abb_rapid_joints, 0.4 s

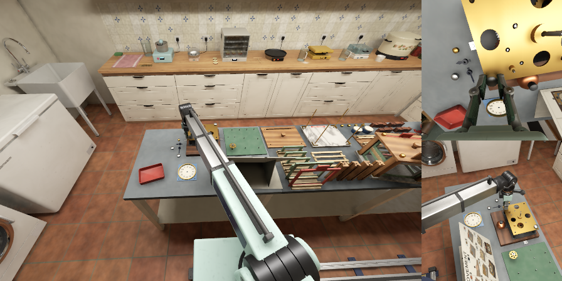R joints -21 86 172 172 0 -85 -149, 800 283 111, 0 0 -100, -18 -98 0, 23. Torso joints 711. Base. Head -2 48. Camera 34 167 900, 67 -3 -74, -4 -100 0
MoveAbsJ [-20.6,85.5,171.9,171.9,0.1,-85.5,-149.3], vmax, fine, tool0;
g_MoveTo 22.9;
Set_torso [711.0];
Set_base [0.0,0.0,0.0];
Set_head [-2.5,47.6];

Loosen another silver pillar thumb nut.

MoveAbsJ [-20.6,85.5,171.9,172.0,0.1,-85.5,-165.9], vmax, fine, tool0;
g_MoveTo 37.9;
